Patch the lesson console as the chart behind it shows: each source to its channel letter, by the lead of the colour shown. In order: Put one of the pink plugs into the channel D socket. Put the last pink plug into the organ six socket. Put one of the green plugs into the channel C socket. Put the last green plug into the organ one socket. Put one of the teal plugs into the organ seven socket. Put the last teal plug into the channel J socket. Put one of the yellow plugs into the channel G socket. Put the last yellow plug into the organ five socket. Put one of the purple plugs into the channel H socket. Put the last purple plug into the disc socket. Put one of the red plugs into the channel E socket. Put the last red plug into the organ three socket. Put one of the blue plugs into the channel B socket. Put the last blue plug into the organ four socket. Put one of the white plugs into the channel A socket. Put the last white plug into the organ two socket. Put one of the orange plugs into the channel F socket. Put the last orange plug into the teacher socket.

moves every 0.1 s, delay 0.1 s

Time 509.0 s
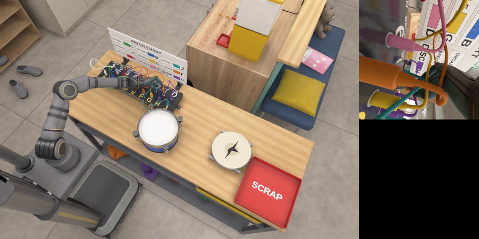C563 R474791448578549460556477580001t506529604i514546606m505538553e370731404

R500494499t508517495i503484494
Rt508516495i503485494
Rt508517495
hold
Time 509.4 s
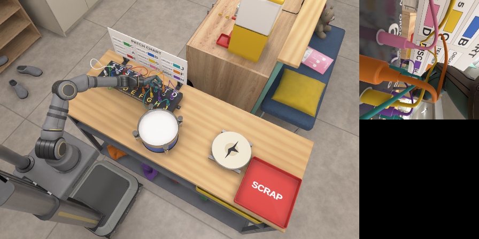C563 R474789448578549460555477580001t506528605i515546606m505538553e370730404

hold
hold
hold
R500500498494500502500
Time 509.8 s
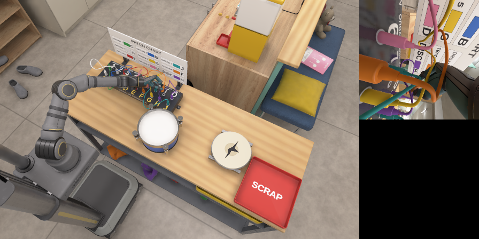C563 R474789448578549460555477580000t506530604i520544606m505538553e370730404

R500501496488500504500
R501501494482500506500
R501502493480500507500
R500504494482500506500
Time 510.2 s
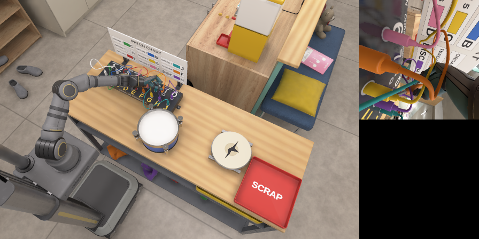C563 R474789447576547455556487582000t506530604i520544606m505538553e372728402

R500505495486500505500
R500507497
R500507498496500502500
R500506499
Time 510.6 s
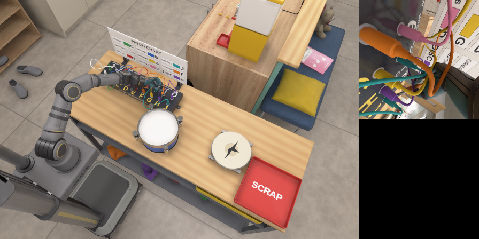C563 R474790445573543447556505582000t506530604i520544606m505538553e376727401

hold
hold
hold
hold
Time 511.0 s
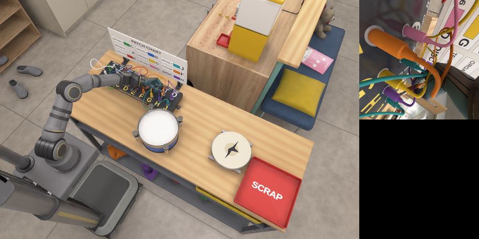C563 R474792445573543447556506582000t505531604i520544606m505538553e377728401

R501502502501500497500
R502504505501500494500
R501508505501499494500t509515496i496485494
R501510503t509518494i497483492
R501509501t509520493i497480491
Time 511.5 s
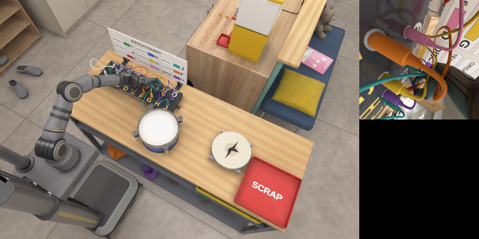C563 R474793446575540447556503582000t505531604i520545606m505538553e376731402

R501508500t510523491i500476488
Rt512526489i504473486
R501503500t513527489i504473485
R501502500t514519494i502482491m500500502
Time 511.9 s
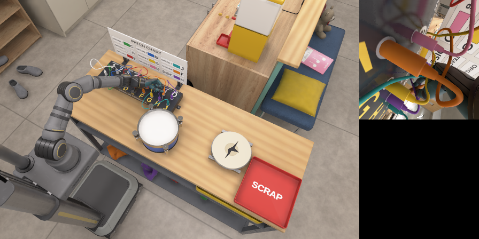C563 R474795446576540448556502583000t500532603i515543605m505538553e375733403

Rt513501501i499506500m500500505
Rt505479506i496526508m500499506
Rt506477506i496527508
Rt507476505m500500505
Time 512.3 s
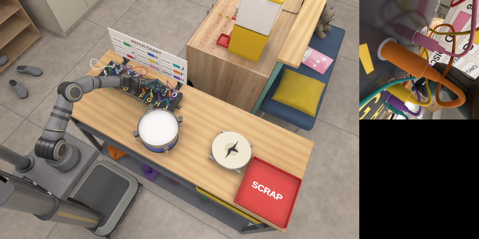C563 R474795446576540448556502583000t507542600i516534600m505537557e375733403

Rt508481503i498513503m500499503
Rt505487501m500499503
Rt503493500m500500501
Rt501497500m500500501
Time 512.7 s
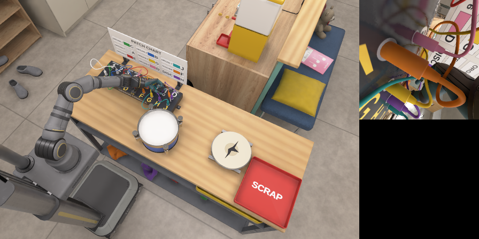C563 R474795446576540448556502583015t515518605i513554606m505536561e375733403

R501500499501500501500t499500500
R501495499505501506500t499502500
R502490498509501513500t498504500
R503485497513501517500t498505500
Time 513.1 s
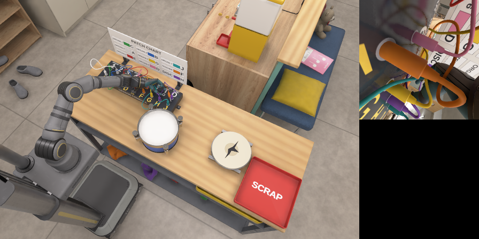C563 R474795446575542448556502583017t515517605i513555606m506536562e376732403

R503483497514500520500t498505500
R503486498514500520500t498504499
R502490498514500520500t498503499
R503494498514500519500
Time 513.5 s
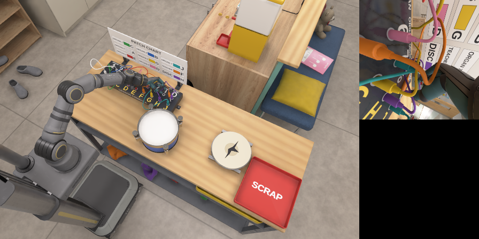C563 R475792445563563455557502582011t514522605i513555606m506536562e382723396

R503496498514500519500
R503497498514500519500
R503497499514500519500
R503496499514500518500
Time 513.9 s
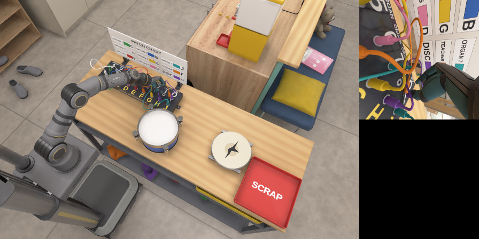C563 R475791445548581466556502583009t512524604i513555606m506536562e390718387

R503497498514500519500
R503497498513500519500
R503498498513500519500t500501501i500496500
R503498498514500519500t500503501i500494500
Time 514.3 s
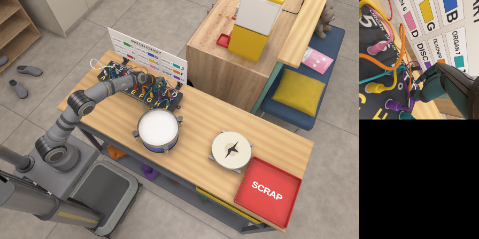C563 R475791445529593479556501583009t512524604i513555606m506536562e399718378

R503498498513500518500t500504500i500493499
R503499498510500513500t500506500
Rt501507498i501493498
Rt500502500i500499500
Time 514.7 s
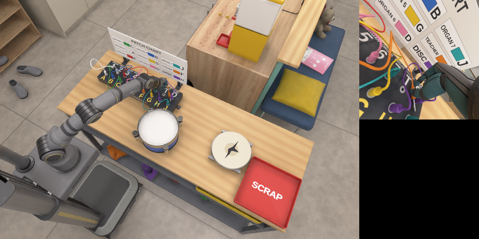C563 R476791445511599492556500583002t512528605i513548605m506536562e406721371

Rt501506498i501495499
R499505500t501513495i502489495m500500498
R499510500t500499501i500502501m499500500
R500516500
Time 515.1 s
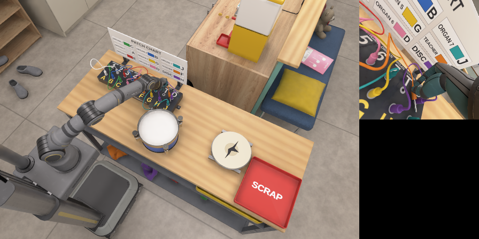C563 R476791445508599494556500583000t513534603i514543604m506536562e407722370

R500518500m500500501
R500518500
R500516500
R500511500
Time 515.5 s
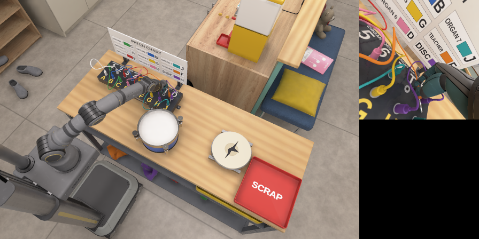C563 R476796445508599494556500583000t513531605i514547606m505536562e408724371

R500506500
hold
hold
Rt500500499
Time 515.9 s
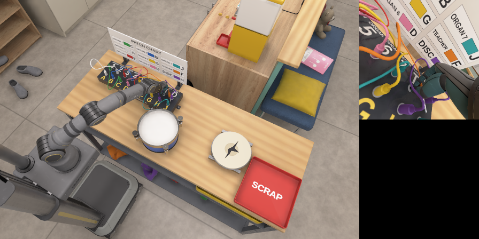C563 R476799445508599494556500583000t513531605i514547606m505536562e409725371

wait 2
R500499499
Rt500494500i499506500
R500498500t500489500i499510500
Rt500488500
Rt500490500
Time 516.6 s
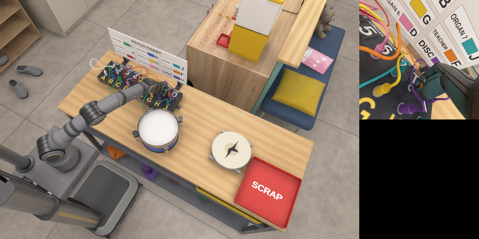C563 R475799445508599494556500583005t513527604i513552606m505536562e409725371

R501497500t500493500
R501493499
R500484499t500498500
R500472499t499500500
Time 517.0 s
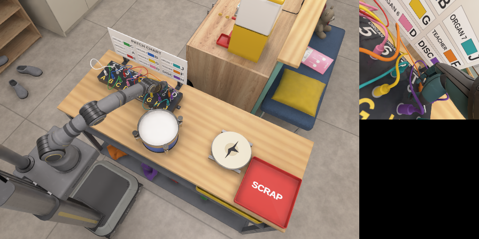C563 R476798445508599494556500583017t513517604i513557606m505536562e408725371

R500462500t499502500
R500456500t500503500
R500462500t500504501
R500475500
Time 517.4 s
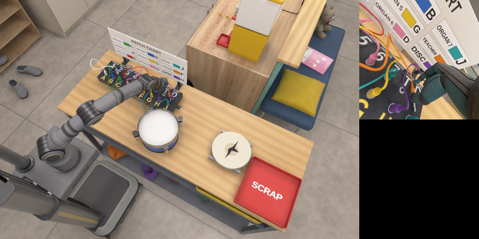C563 R476788445508599494556500583016t512518604i513557606m505536562e407721370

hold
hold
hold
hold
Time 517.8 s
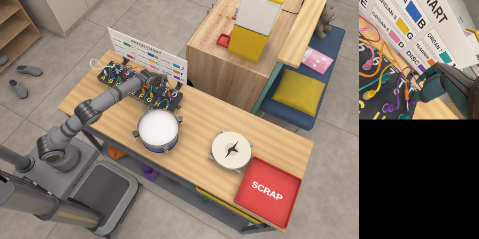C563 R476782445508599494556500583013t513521605i513557606m505536562e406719369

R499489500499501499500
R498476501498503498500
R497458502496506495500
R495446503494509492500
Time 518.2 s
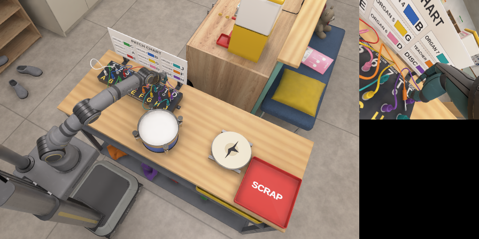C563 R475777445509599493558500582013t513521605i513557606m505536562e405718370

R489438506492512490500
R482439510491514489500
R471450516491514490500
R462464521491513491500
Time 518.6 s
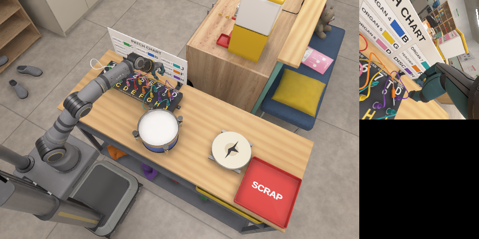C563 R472759447518597483568500574013t513521605i513557606m505536562e397713374

R457479523492511492500
R459490522494508494500
R471496515
hold
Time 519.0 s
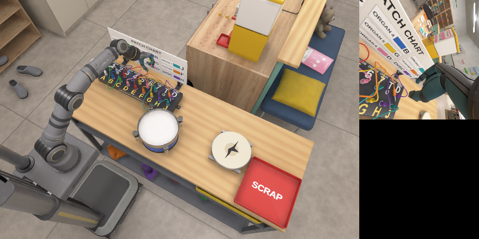C563 R459752454523593473576500565013t513521605i513557606m505536562e388710381

hold
R499500500
hold
hold
B500497500
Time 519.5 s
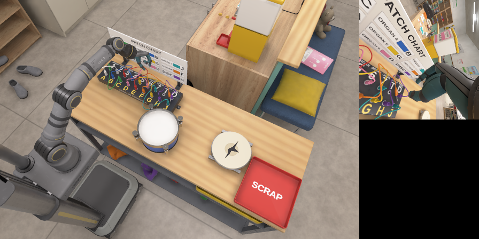C563 R456751455524593472576500564013t513521605i513557606m505536562e385710383

B501487500
B502473500
B503459500
B503448500
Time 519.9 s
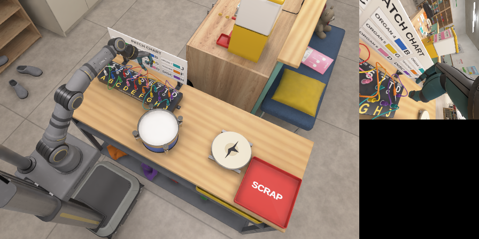C563 R460751453524593472576500565013t513521605i513557606m505536562e390710380

B504441500
B504438500
B504439500
B504444500
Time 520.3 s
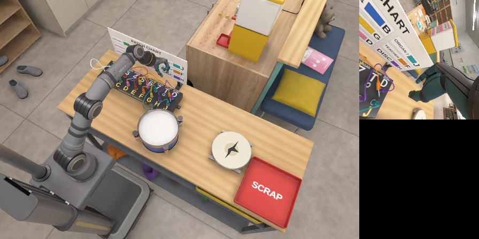C563 R483752442524593472576500564013t513521605i513557606m505536562e412710370

B504451500
B503462500
B502475500
hold
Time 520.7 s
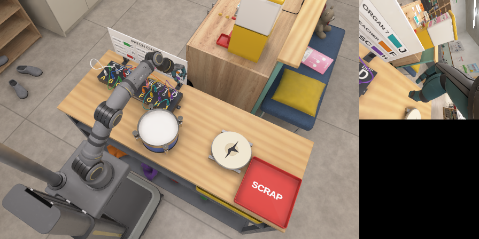C563 R502752433524593472576500565013t513521605i513557606m505536562e431710361

hold
hold
R488500506499501499500 B500499500
R476501512499502499500
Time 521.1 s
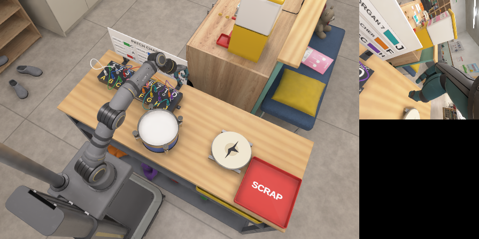C563 R504751433524593472576500565013t513521605i513557606m505536562e433710360

R461504520497503498500
R454510524496506497500
R457524523493508495500
R466539519491511493500
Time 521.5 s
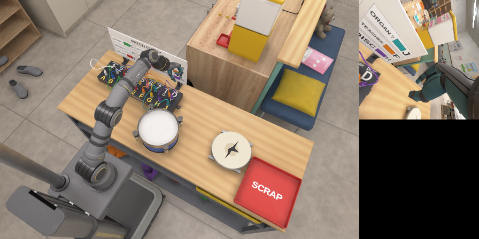C563 R494753437525592469578500562013t513521605i513557606m505536562e429710363

R477555513489513492500
R486565509487514492500
R492568506488513493500
R495564504490511494500
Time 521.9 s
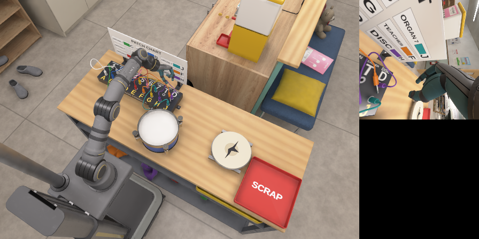C563 R485768442526585455586500551013t513521605i513557606m505536562e425720374

R497553502493508496500
R499540500496505498500
R500525499
hold
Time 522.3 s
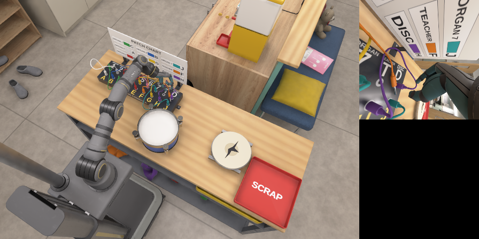C563 R484786443525579445591500542013t513521605i513557606m505536562e424737382

hold
R500501500500500500500
hold
hold
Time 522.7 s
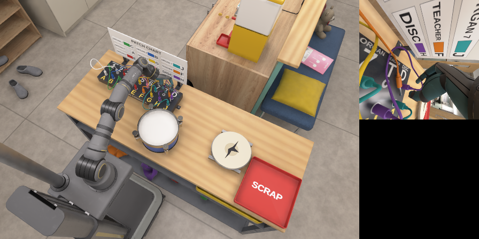C563 R484789443525579444591500541013t513521605i513557606m505536562e424739383

R501499499
R501499499
hold
R501505500
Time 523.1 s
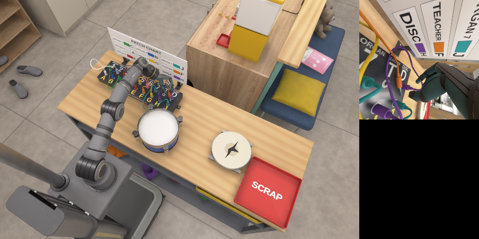C563 R483789443525579444591500541013t513521605i513557606m505536562e424739383

R502514500
R502523500
R503527500
R502526500500501500500
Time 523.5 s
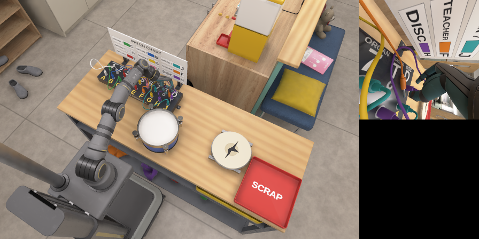C563 R484794443525579444591500541013t513521605i513557606m505536562e424741383

R501523499
R501516499
R501509499
hold
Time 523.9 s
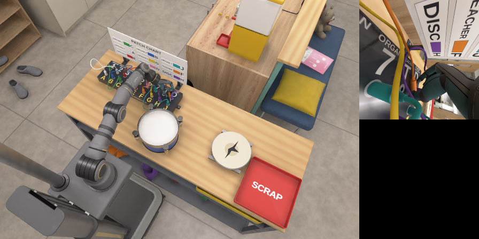C563 R484801443525579444592500540013t513521605i513557606m505536562e425746384

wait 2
Rt501501499
Rt500506500i500494500
hold
Rt500505500i500493500
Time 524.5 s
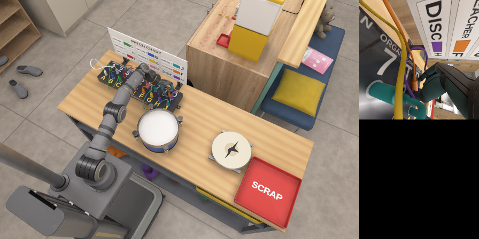C563 R484801443525579444592500540012t513522605i513557606m505536562e425747384

Rt500506500i501493500
Rt500501499i501493499
Rt500502499
R500501500t501513496i502486495m500500499
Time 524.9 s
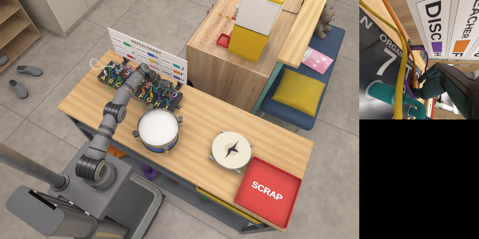C563 R484801443525579444592500540005t512527605i513551607m505536562e425747384

Rt502523492i504478490m500500497
Rt504530487i506472485
Rm500500497
Ri505473486m500500497
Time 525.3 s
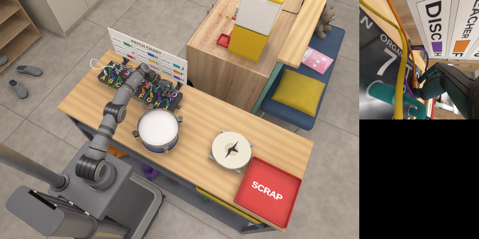C563 R484801443525579444592500540002t513528605i513548606m505537560e425747384

hold
Rm500500497
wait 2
R501493500500499500500m500500498
R501484500501498501500
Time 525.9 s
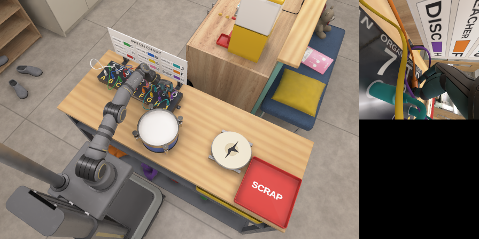C563 R484801443525579444592500540002t513528605i513549606m505537556e425747384

R501473500504497502500t503525489i505475488m500500498
R501465499507495503500t502522491i504479490m500501498
R500462498511493505500t502524490i504476489
R500461497514491507500t502527488i505474487e504439472
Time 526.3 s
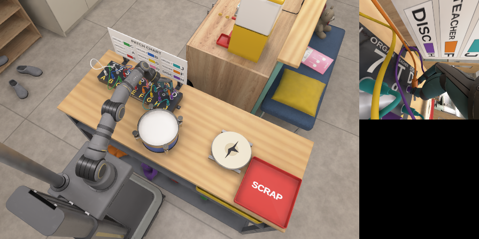C563 R484795443525581447590500543002t513528605i513548606m506537554e425738382

R499461497516489509500t502520493i504480492
R499461497517488511500t502514496i502486495
R499462497518488512500
R499463497518488513500
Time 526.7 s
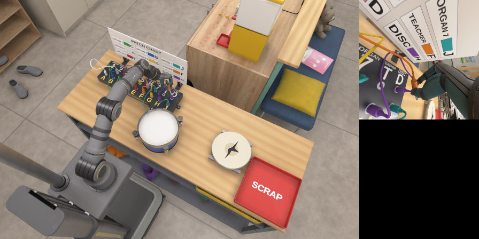C563 R484783443522591464585500552003t511528605i513548606m506538553e426720373

R498466498517488513500t503515495
R497470498517488513500
R494477499516488514500t503516494i502485494
R491484500516488514500t503515495i502486495
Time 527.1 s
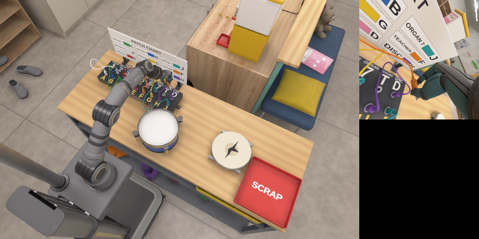C563 R483772443512598484577500564003t512527605i513549606m506538553e428708361

R489492501515488515500t503516494i503485494
R490499501515488515500t503515495i503486495
R492504501514488516500
R495508500514487517500t503516495i502485494
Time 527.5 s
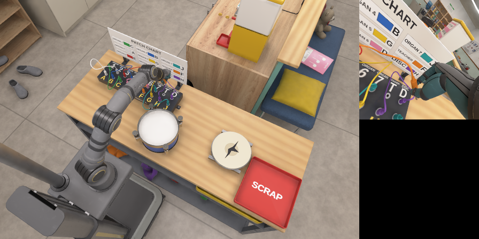C563 R479769444497600502568500574003t512527605i514548606m506538553e432704353

R498511500513487517500t503519493i501482492
R500512499513488518500t504521492i502480491
R502513499512488518500t505524490i500478489
R502513499512488519500t508525489i498476487
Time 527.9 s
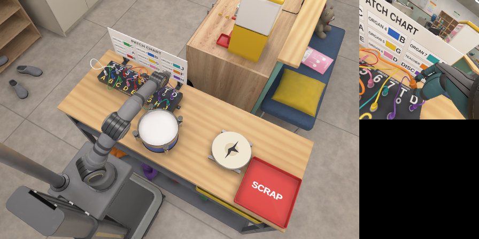C563 R477772444478596515557501583001t510529604i520547606m506538553e442707347

R503514499511488519500t510527488i504473486
R503514500511488519500t509525489i505477489
R503514500510488519500t507518494i503484494
R502515500509487519500t505515495i502488495
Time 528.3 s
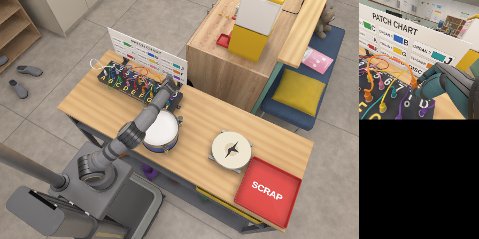C563 R477776444456587521545501589002t512528605i513548606m506538553e454717342

R502516500508488519500t503515495i502487495
R502517500507488519500t502515495
R501520500506490517500t501514495
R501522500505492514500
